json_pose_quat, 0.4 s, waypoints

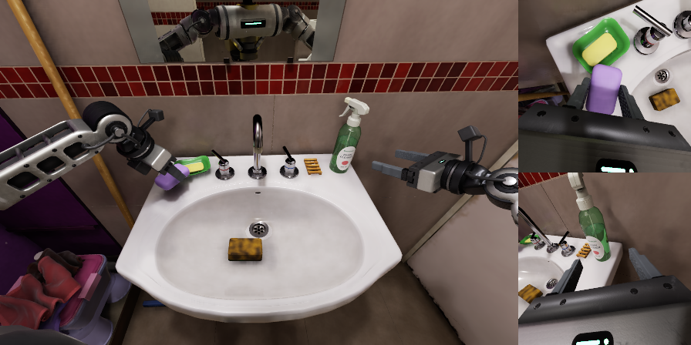R 612 -170 949, 63 70 -34, 74 -67 0, 84. L 453 370 902, 40 -8 -91, -26 -96 -3, 51. Base. Head 17 42. Camera 120 24 1278, 71 22 -67, 29 -96 0
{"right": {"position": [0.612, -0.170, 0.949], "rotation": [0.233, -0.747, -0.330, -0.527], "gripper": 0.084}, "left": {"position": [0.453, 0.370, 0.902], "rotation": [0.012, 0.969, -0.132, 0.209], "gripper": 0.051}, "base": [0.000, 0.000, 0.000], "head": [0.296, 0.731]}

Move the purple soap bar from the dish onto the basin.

{"left": {"position": [0.385, 0.369, 0.885], "rotation": [-0.038, 0.971, 0.116, 0.206], "gripper": 0.046}}
